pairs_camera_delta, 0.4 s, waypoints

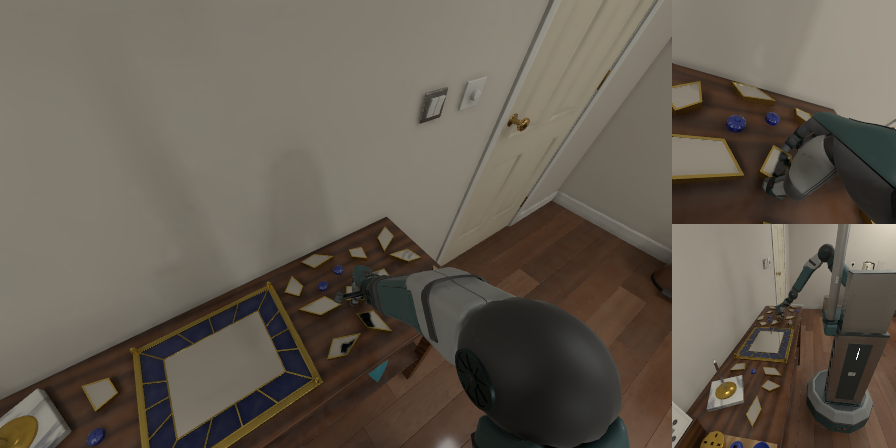R 50 197 783, -21 67 71, 6 -72 69, 26, tips 15 17 124, 15 73 125, 6 45 63. Base. Head 57 46. Camera 1514, 0 -70 -72

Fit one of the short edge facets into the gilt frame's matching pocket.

position x=+2 y=+2 z=+0 rotation rx=+4.1 ry=+0.7 rz=+26.0 grip=-15 thumb thumb_x=+0 thumb_y=+11 thumb_z=-1 index index_x=+1 index_y=-10 index_z=-2 middle middle_x=+0 middle_y=+0 middle_z=+0 | base forward=+0 left=+0 turn_left=+0.0 | head pan=-0.1 tilt=+0.0
